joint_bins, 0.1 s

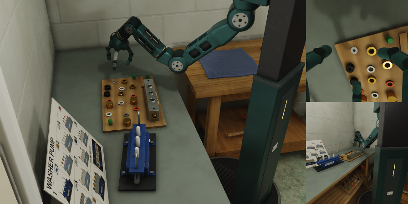R joints -27 40 93 -16 -86 -161, 597 225 121, 15 6 -99, -99 -5 -15, 90, tips 0 -59 153, 44 25 153, -43 25 152. Torso joints 592. Base. Camera -556 1206 934, 56 -60 -57, -74 -67 -2

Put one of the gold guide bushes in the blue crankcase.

126 126 129 128 127 128 122 128 130 128 126 127 124 130 127 125 128 128 128 128
